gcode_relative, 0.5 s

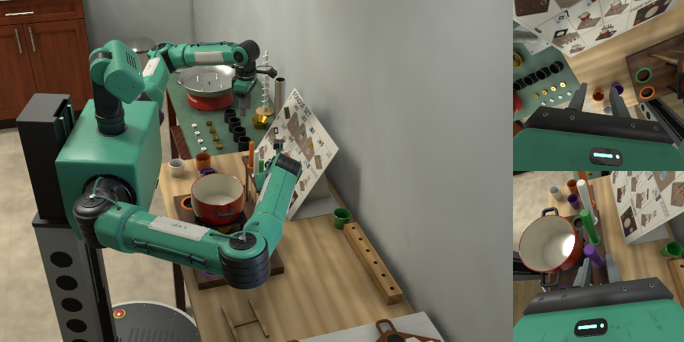R 471 65 236, -21 61 -77, 95 31 -1, 28. L 382 474 266, -1 -1 -100, -26 -97 1, 44. Base. Camera 478 -1348 1309, -2 81 -58, 100 4 2

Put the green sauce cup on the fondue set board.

T1 G91 G1 X-0.4 Y0.0 Z52.1
T2 G91 G1 X0.4 Y-0.2 Z52.3
